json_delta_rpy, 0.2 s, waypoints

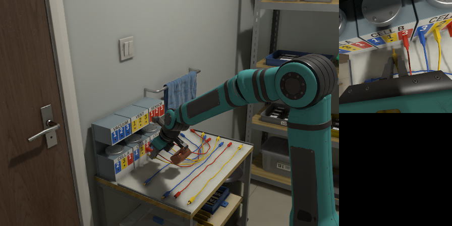R 758 72 57, 51 18 -84, 32 -95 0, 12. Base. Camera -283 763 769, 74 -55 -39, -61 -79 -2

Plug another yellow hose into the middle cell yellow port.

{"arm": {"position": {"x": 2.7, "y": 0.9, "z": 0.0}, "grip": 0.00}, "base": {"forward": 0.0, "left": 0.1, "turn_left": 0.0}}
